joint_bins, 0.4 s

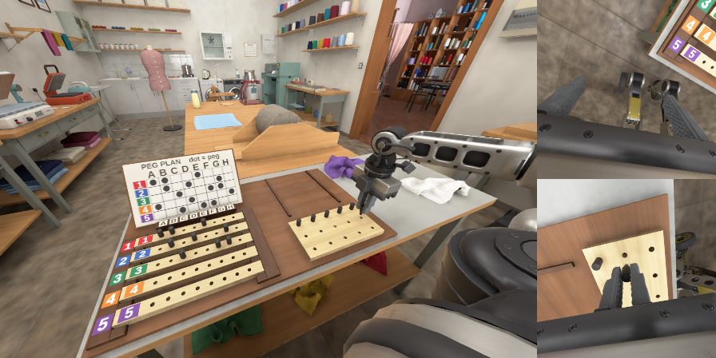R joints 77 107 -83 110 -88 83 -72, 271 -519 75, 1 0 -100, -97 26 -1, 12. L joints -29 129 39 127 120 -74 55, 333 228 183, 0 0 -100, 0 -100 0, 110. Torso joints 345. Base. Head -36 33. Camera 112 -53 438, 68 -49 -55, -59 -81 0

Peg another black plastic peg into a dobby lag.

143 101 129 167 124 143 193 0 128 128 128 128 128 128 128 255 129 128 128 128 128 128
